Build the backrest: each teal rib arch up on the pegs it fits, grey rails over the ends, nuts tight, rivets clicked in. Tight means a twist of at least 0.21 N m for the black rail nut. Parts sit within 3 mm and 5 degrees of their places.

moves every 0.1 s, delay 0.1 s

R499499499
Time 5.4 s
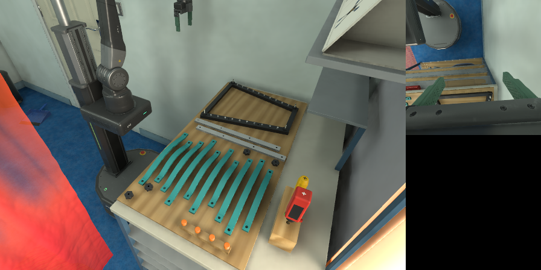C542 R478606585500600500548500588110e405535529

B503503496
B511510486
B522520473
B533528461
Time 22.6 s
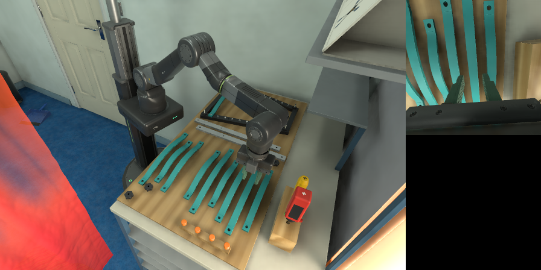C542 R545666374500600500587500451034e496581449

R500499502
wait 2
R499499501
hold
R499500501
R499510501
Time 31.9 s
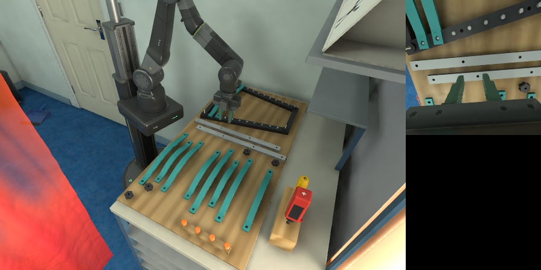C542 R528666451500600501587500451034e476544493

R488499445
R488499446
R488500446
R488500446
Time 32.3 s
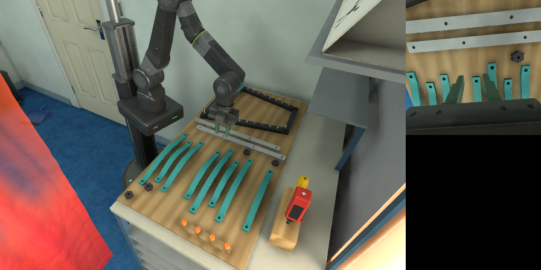C542 R522666428500600501587500451034e478548481

R488500446
R488499447499500500500
R489499450
R490499455
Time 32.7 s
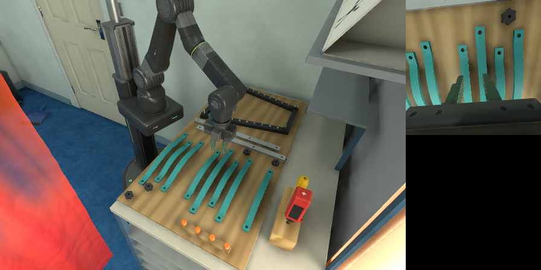C542 R517666404500600501587500451034e478554468

R492500465
R494500476
R497499489
R499499497
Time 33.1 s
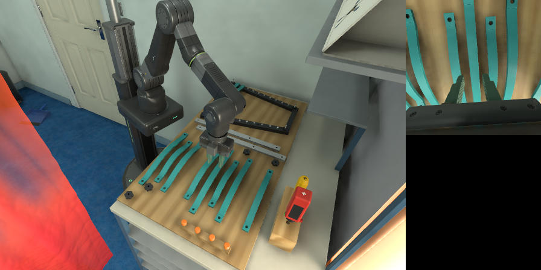C542 R514666391500600501587500451034e478558461

hold
hold
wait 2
R500499503
hold
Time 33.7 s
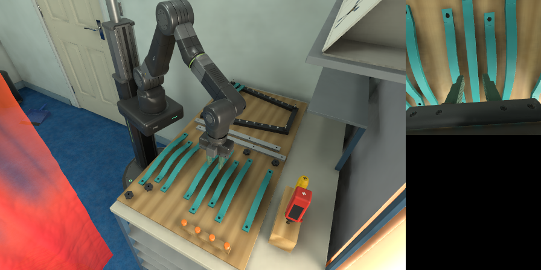C542 R514666391500600500587500451034e478558461

hold
hold
R499511501
R499523501
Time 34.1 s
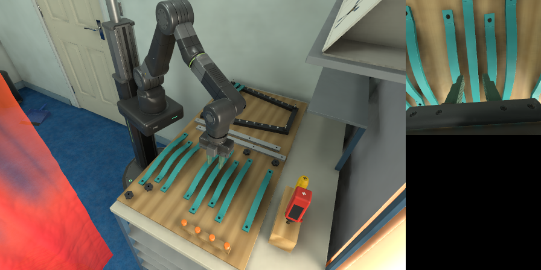C542 R514667391500600500587500451034e479559460

R500528501
R500524500
R500520501
R499515501
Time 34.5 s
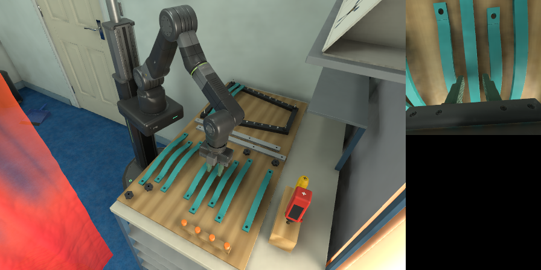C542 R514678391500600500587500451034e482563457

R499508501
hold
hold
R500499501500500500466
hold
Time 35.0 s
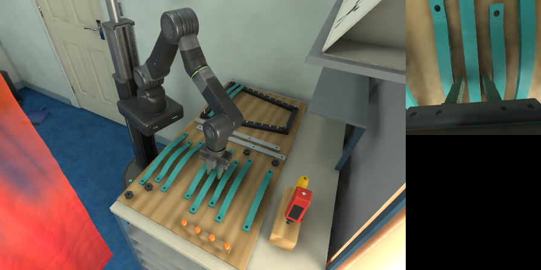C542 R514680391500600500587500451034e483564456

hold
hold
hold
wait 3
R499485501
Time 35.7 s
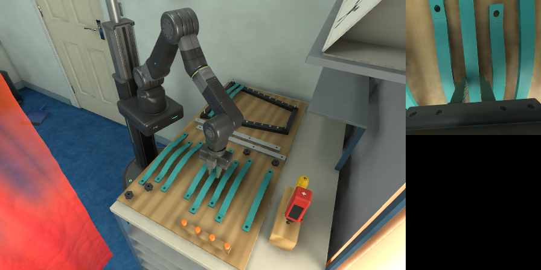C542 R514680391500600500587500451021e483564456

R500470502
R502458509
R505457519
R509470534
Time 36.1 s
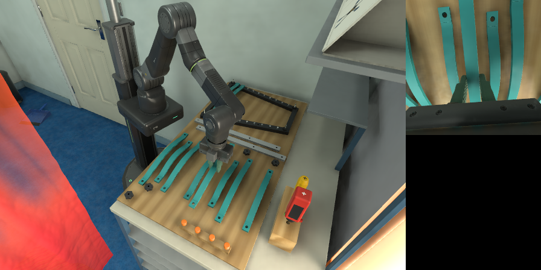C542 R515668393500600500587500451021e478556463

R512487548
R515497554
R515499554
R514499554
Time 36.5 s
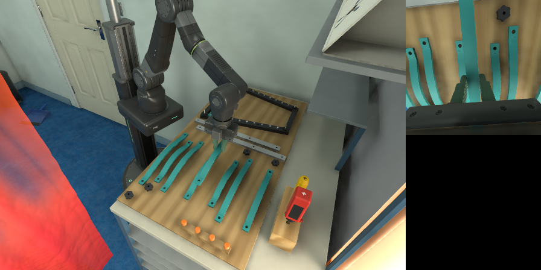C542 R521662413500600500587500451021e478549477

R514499554
R514499555
R515499554
R514499554
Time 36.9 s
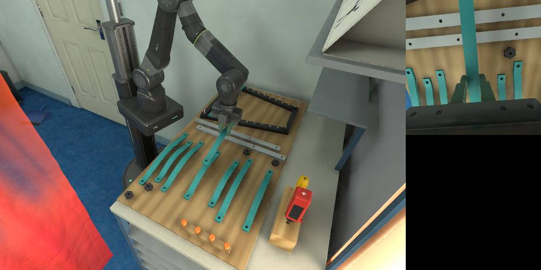C542 R527662436500600500587500451021e477545489

R514499554
R514499554
R514499554
R514499554
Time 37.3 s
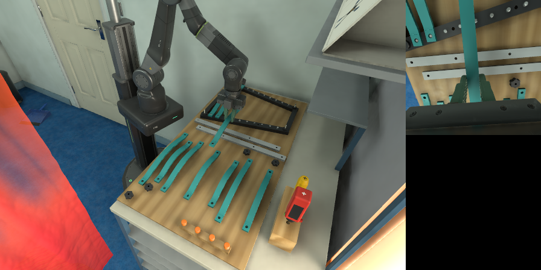C542 R534662459500600500587500451021e477543500

R514499553
R514499553
R514499554
R514499554
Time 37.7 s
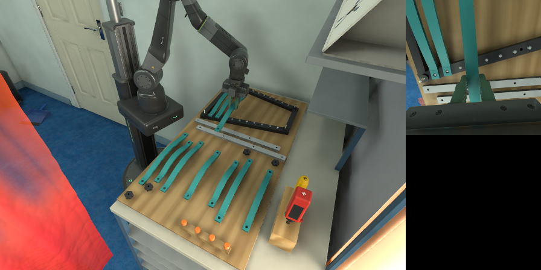C542 R541662482500600500587500451021e477542510

R514500553
R515500553
R514501552
R511511543
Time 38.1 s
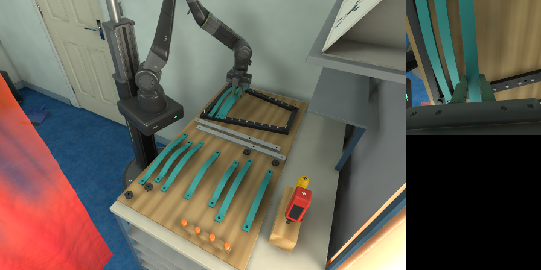C542 R548662505500600500587500451021e480543518

R508522530
R505525515
R501520504
R499510499
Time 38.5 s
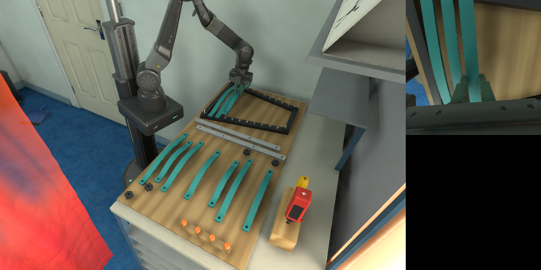C542 R551671516500600500587500451021e487547523

R499503499
hold
hold
hold
hold
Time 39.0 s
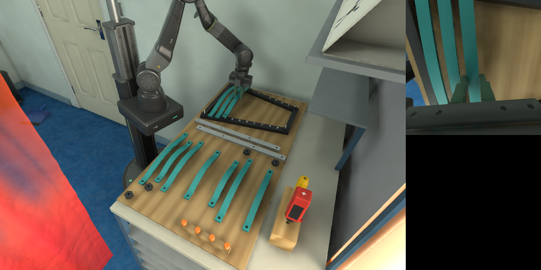C542 R551673516500600500587500451021e487547523

R498499499
R498499498
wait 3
R499500500
R499502500
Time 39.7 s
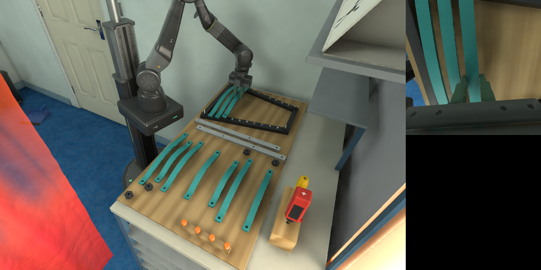C542 R551673516500600500587500451021e487547522

R499503500
R499504499
R499505499
R499505500
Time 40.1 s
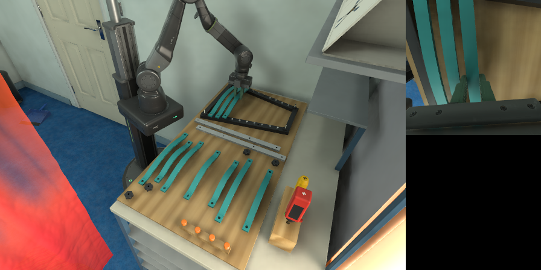C542 R551675516500600500587500451021e489548523

R499504500
hold
hold
hold
hold
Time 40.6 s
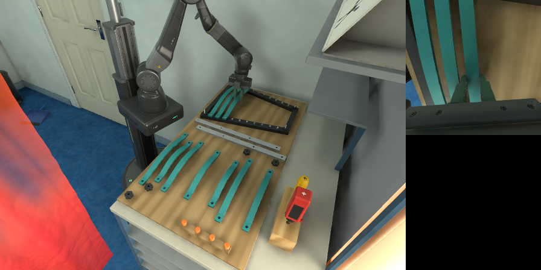C542 R551676516500600500587500451021e489548523

R499500500500500500514
R499500500500500500506
hold
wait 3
R499493499
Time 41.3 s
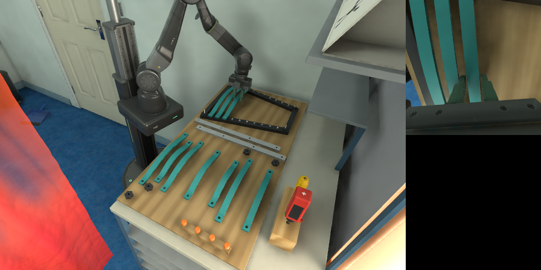C542 R551676516500600500587500451027e490548523

R499480499
R492473492
R480476479
R470485467
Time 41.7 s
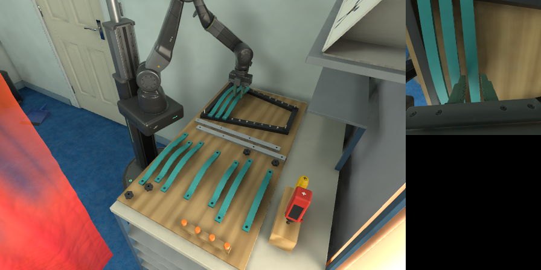C542 R549668513500600500587500451027e481544520

R466493461
R464498459500500500507
R463500458
R463500458
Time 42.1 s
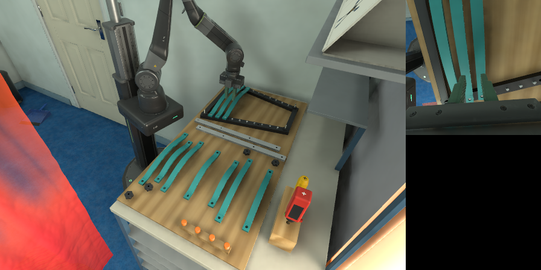C542 R534666497500600501587500451027e471539513

R463500459
R463499459
R463500458
R463500458
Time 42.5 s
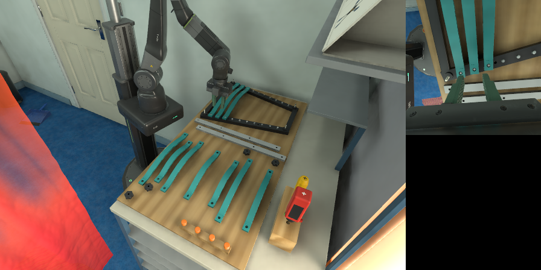C542 R518666480500600501587500451034e463537507

R463500458
R463499458
R464499458
R464500459
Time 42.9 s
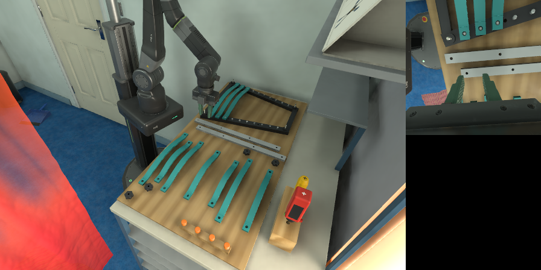C542 R502666462501600501587500451034e458536502

R464500458
R463500458
R463500458
R464500458
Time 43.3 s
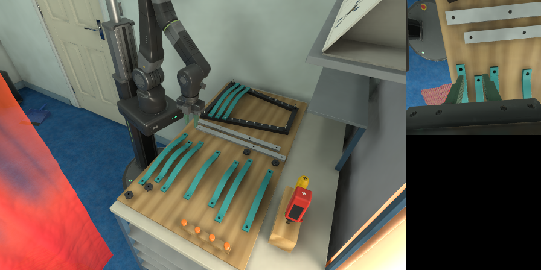C542 R487666444501600501587500451034e455537495

R464500458
R465500460
R468500462
R473500468
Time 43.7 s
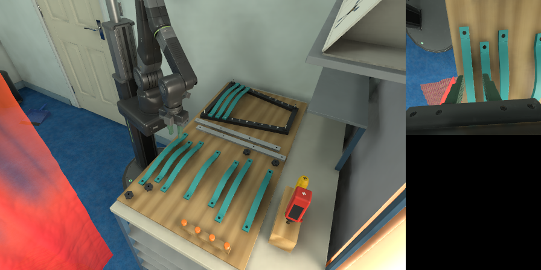C542 R471666427501600501587500451034e453539485

R480500476
R487499486
R495499494
hold
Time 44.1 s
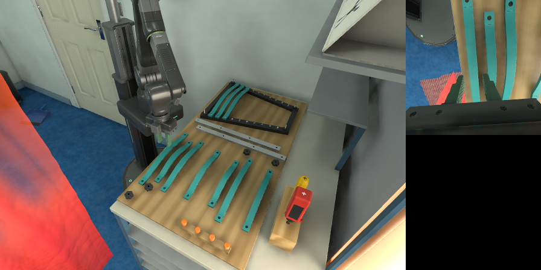C542 R464666418500600501587500451034e452540481

R500500501499500500500
R500500501
hold
hold
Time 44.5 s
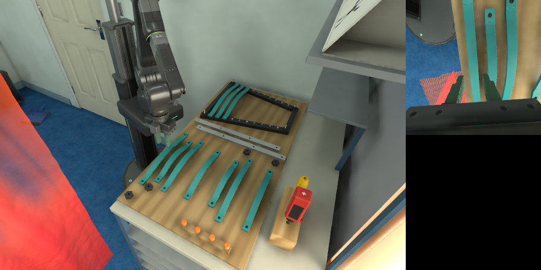C542 R464666418500600500587500451034e452540481

hold
R501500502
hold
hold
hold
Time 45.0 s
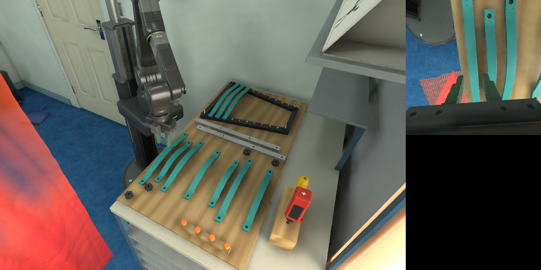C542 R464666419500600500587500451034e452540481

R500511501
R500522501
R500527500
R500525500
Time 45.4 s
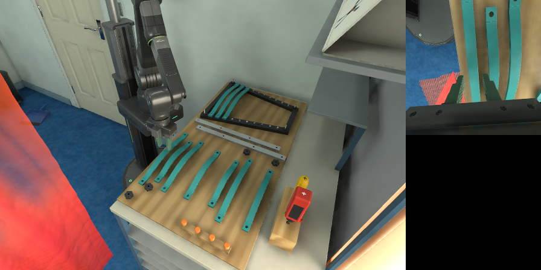C542 R464674419500600500587500451034e454542475

R500520501
R500515501
R500508501
hold
